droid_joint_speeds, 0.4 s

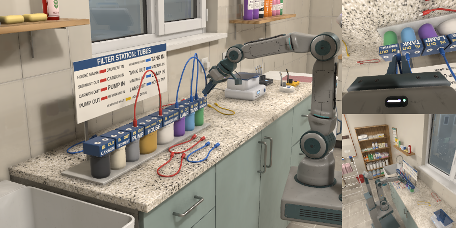R joints 18 -7 9 110 -3 37 10, 538 -74 1084, 62 -14 -77, 27 96 5, 13. Torso joints 369. Base. Camera 5 1840 1523, 33 -91 -26, -94 -34 -2

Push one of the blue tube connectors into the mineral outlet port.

[0.07, 0.32, -0.22, -0.43, 0.23, 0.28, -0.64, 1.00, 0.000, 0.000, 0.000, 0.000]
